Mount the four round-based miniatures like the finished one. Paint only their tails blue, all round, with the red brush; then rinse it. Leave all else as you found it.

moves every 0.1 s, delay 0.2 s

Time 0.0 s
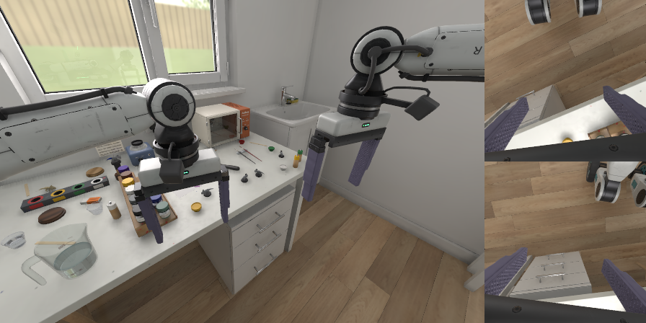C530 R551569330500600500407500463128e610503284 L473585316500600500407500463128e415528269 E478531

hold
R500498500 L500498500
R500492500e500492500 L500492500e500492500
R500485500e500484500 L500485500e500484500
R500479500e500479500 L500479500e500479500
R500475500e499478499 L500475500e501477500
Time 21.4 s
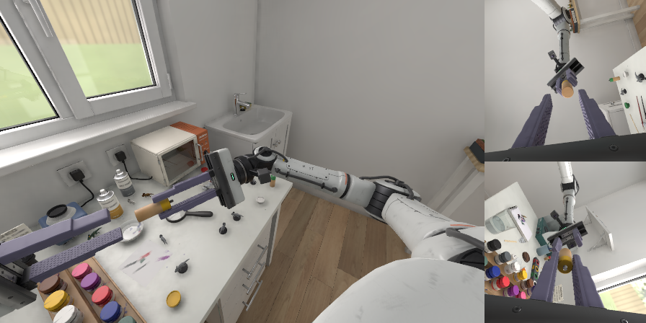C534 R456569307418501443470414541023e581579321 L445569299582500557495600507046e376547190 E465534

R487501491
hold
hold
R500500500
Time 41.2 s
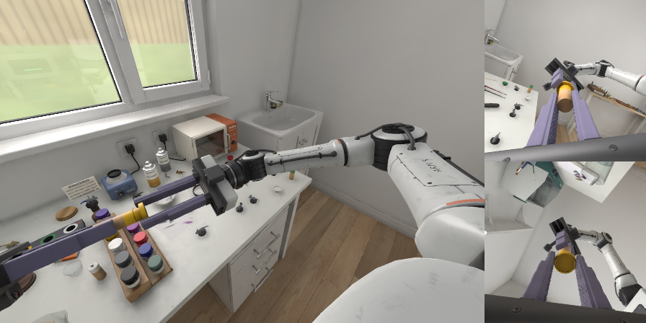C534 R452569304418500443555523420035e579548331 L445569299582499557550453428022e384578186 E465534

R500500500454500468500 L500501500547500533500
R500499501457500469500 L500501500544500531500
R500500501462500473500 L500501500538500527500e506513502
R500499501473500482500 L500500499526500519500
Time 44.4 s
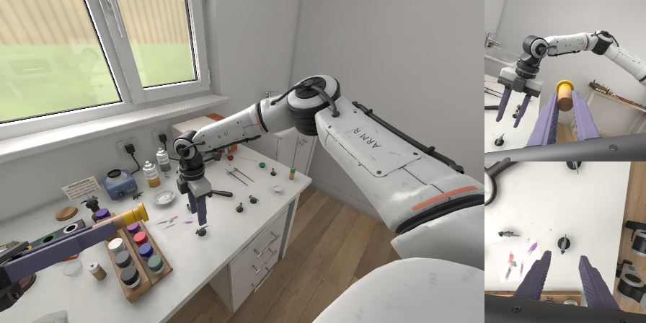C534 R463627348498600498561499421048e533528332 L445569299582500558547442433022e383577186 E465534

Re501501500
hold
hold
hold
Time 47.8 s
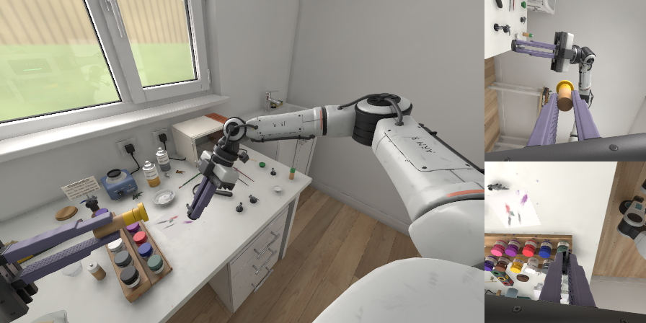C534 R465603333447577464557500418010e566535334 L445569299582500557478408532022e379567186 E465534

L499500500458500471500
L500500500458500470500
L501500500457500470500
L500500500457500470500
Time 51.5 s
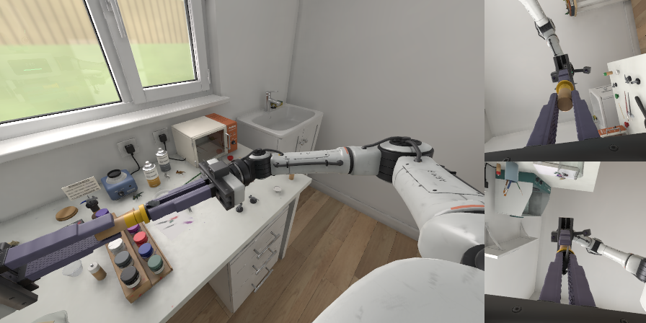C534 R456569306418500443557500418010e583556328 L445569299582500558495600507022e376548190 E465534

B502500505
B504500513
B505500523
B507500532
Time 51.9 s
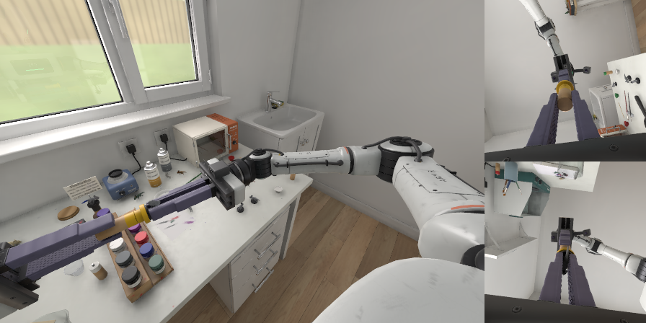C534 R456569306418500443557500418010e584556328 L445569299582500558495600507022e375548190 E465534

B509500541
L497501499 B512501548
R501500501 B513501555
B515501562
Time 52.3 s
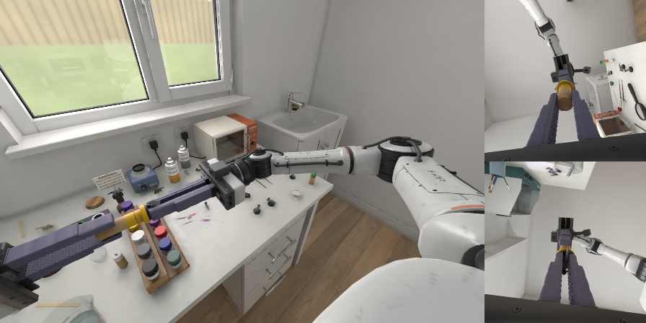C534 R456569306418500443557500418010e586556326 L445569299582500558495600507022e375548192 E465534

R501499501 B516501568
B517501572
L497501499 B517501576
B518501578
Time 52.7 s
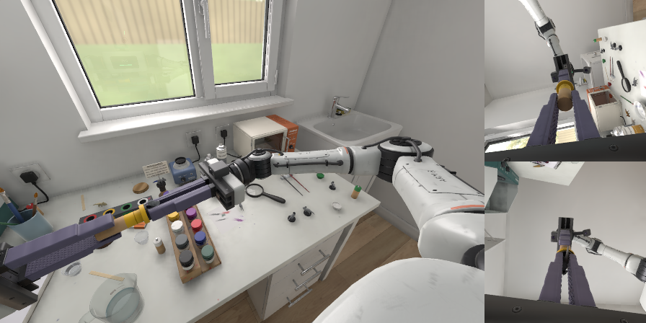C534 R456569306418500443557500418010e587556325 L445569299582500558495600507022e375548193 E465534

B518501579
B518502579
B518502578
B518501576
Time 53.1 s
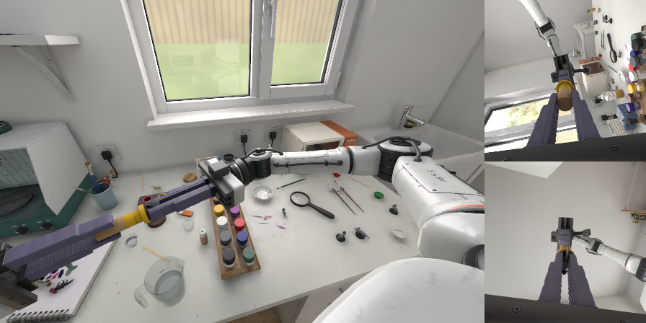C534 R456569306418500443557500418010e587556325 L445569299582500558495600507022e376548193 E465534

B517501573
B516501568
B514501562
B513501556
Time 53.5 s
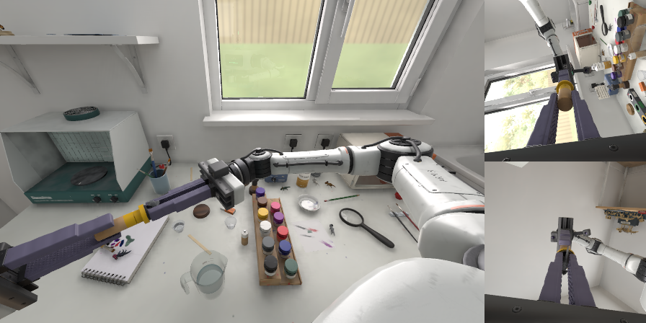C534 R456569306418500443557500418010e587556325 L445569299582500558495600507022e376548192 E465534

B512500550
B510500542
L499501500 B507500533
B505500524
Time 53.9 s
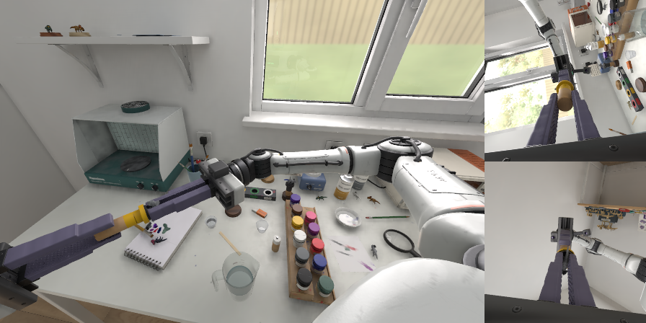C534 R456569306418501443557500418010e585556327 L445569299582499558496600507022e376548191 E465534

R503499501 B504500515
R503500502 L500501500
L499501500
hold
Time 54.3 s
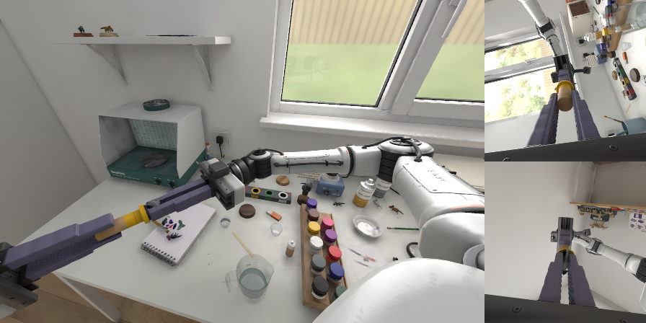C534 R456569306418501443557500418010e584556328 L445569299582499557496600507022e376548190 E465534

hold
hold
R500500500 L500500500500500500523
hold
hold
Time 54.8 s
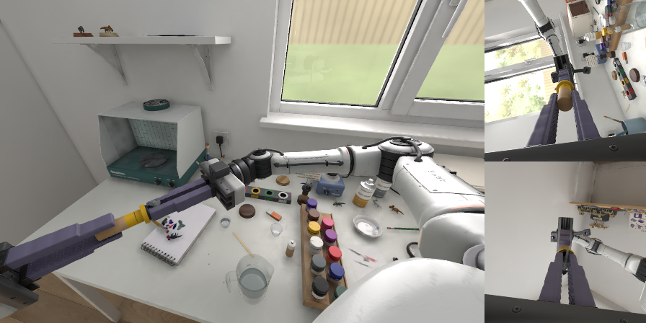C534 R456569306418500443557500418010e583556328 L445569299582500557495600507022e376548190 E465534

hold
hold
hold
R502500502
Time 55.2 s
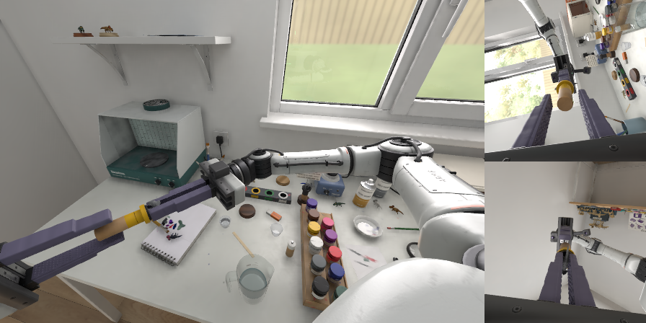C534 R456569306418500443557500418010e583556328 L445569299582500557495600507045e376548190 E465534

R515500510
R529500521502500500500
R538503532512499503500
R540508539524498506500
R534512539536496509500
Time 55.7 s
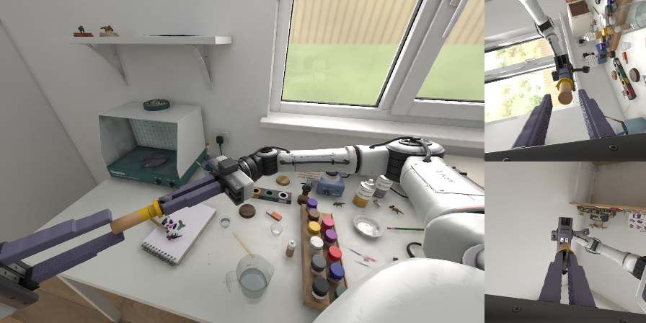C534 R463569311418501443557501418010e588554326 L445569299582500557495600507045e376548190 E465534

R525515536545493511500
R518516534548490511500
R516516533547487510500
R516516532546484510500e491493506
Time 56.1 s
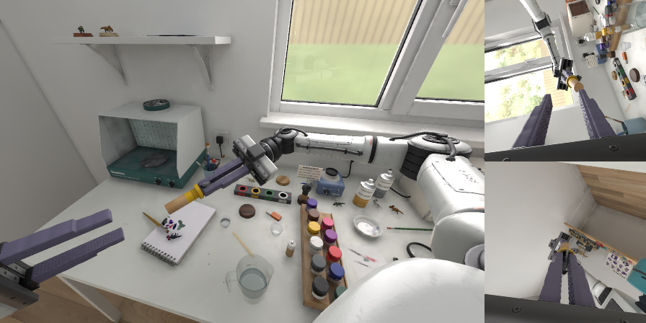C534 R477574328420520443559547434010e593551324 L445569299582500557495600507045e376548190 E465534

R516516532545481509500e489492507
R516516533544478508500
R517515533543475508500
R517515533541472507500
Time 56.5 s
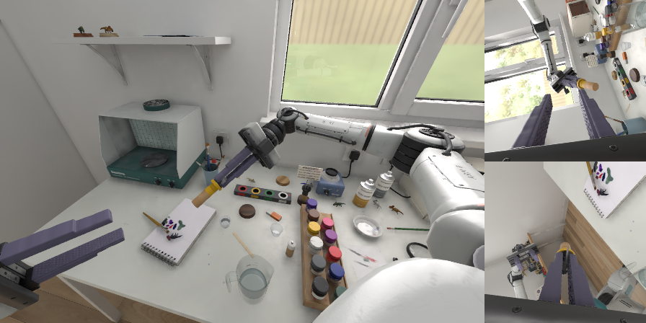C534 R485582342428548449556582498010e589549326 L445569299582500557495600507045e376548190 E465534

R517515532539469505500
R517515533537467503500
R518514533535465502500
R518513533533462501500
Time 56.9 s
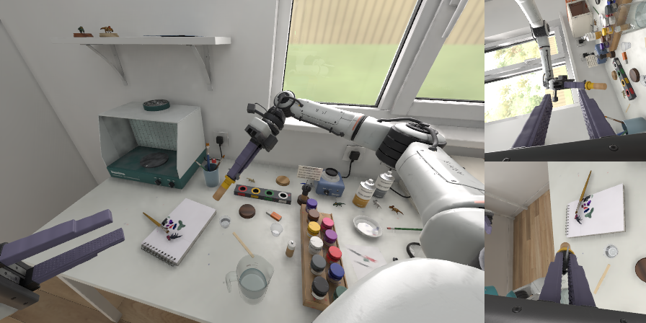C534 R492588357442570459533567567010e582548330 L445569299582500557495600507045e376548190 E465534

R518513534531460499500
R518514534529459497500e481491506
R518513534527458496500e482491505
R519512534524456494500e478493506
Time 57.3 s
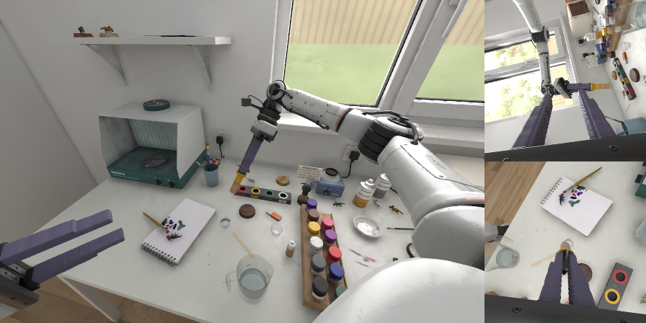C534 R501595372462588471483524596010e573546333 L445569299582500557495600507045e376548190 E465534

R519514534521455492500e479495504
R518519534518454490500
R517525532515457489500
R513532523510469491500
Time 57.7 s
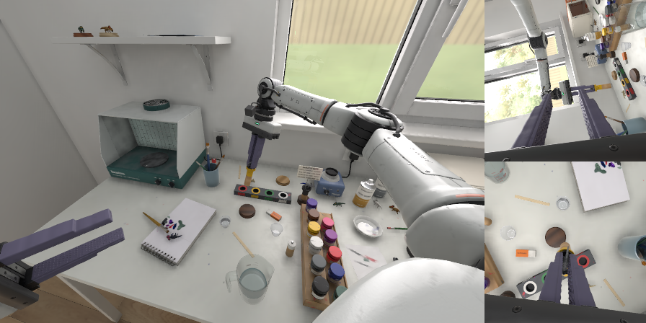C534 R509600387484598487427497568010e564542335 L445569299582500557495600507045e376548190 E465534

R507535513506482495500
R503523505503492498500
hold
hold
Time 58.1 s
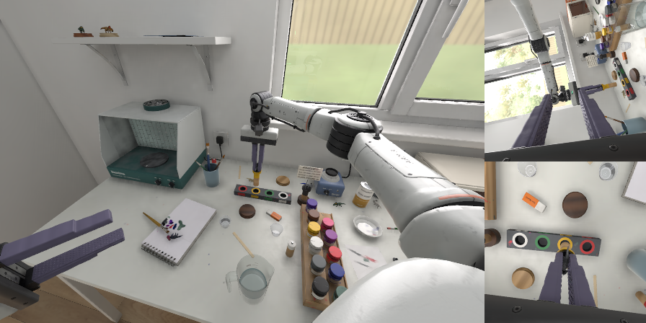C534 R515613397500600499403500526010e557546336 L445569299582500557495600507045e376548190 E465534

hold
R499501500
R498509500
R497518500
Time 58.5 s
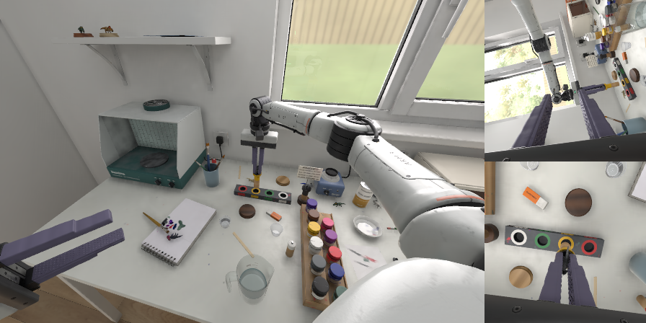C534 R515615397500600500403500524010e558546336 L445569299582500557495600507045e376548190 E465534

R499521500
R500518500
R500514500
R500516500
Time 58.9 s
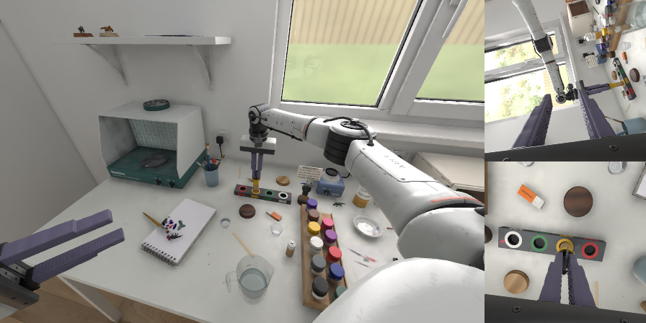C534 R514622397500600500403500524010e557549336 L445569299582500557495600507045e376548190 E465534

R500507500
hold
hold
hold
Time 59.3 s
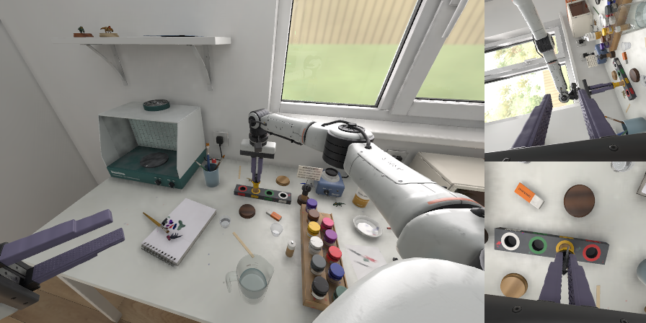C534 R514626397500600500403500524010e556551336 L445569299582500557495600507045e376548190 E465534

R500501500499499500512
hold
R499501500500500500500
hold
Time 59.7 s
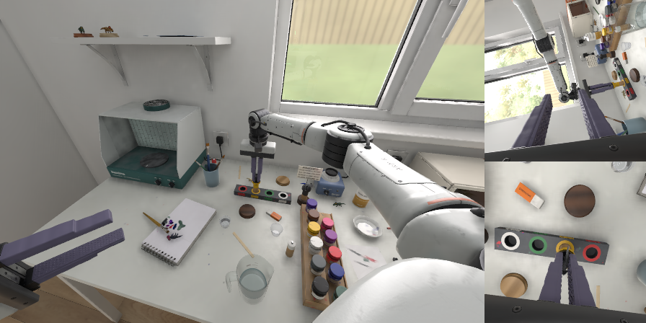C534 R514626397500600500403500523010e556551335 L445569299582500557495600507045e376548190 E465534

hold
hold
R500493500
R500480500
R500471500
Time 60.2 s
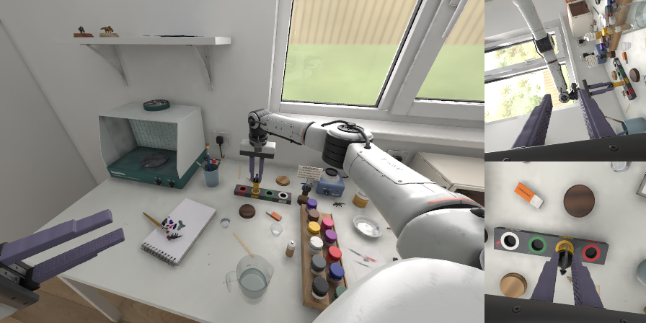C534 R514626397500600500403500523022e556551335 L445569299582500557495600507045e376548190 E465534

R500472500
R501481500
R501492500
R500498500
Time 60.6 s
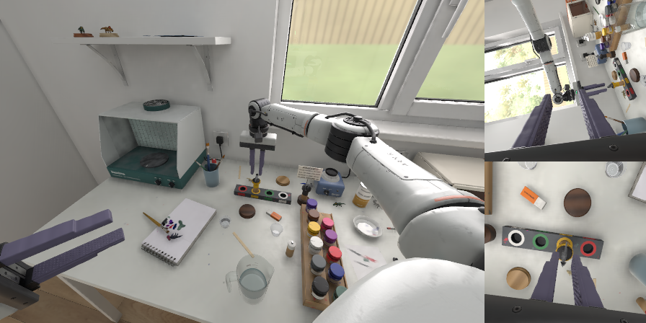C534 R514616397500600500403500523022e557547336 L445569299582500557495600507045e376548190 E465534

hold
hold
B500500504
B500500516
